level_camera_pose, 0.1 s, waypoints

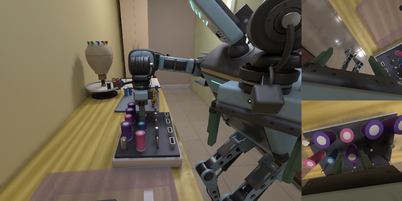R -42 297 564, -1 100 0, -5 0 100, 48. L 164 194 217, 0 100 0, -69 0 73, 110. Base. Camera 414, -1 38 93, 100 2 0
R490574391499600500495500600048 L541549304500600500431500573110 B500500500

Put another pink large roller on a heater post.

R489564392499600500495500600048 L541549304500600500432500573110
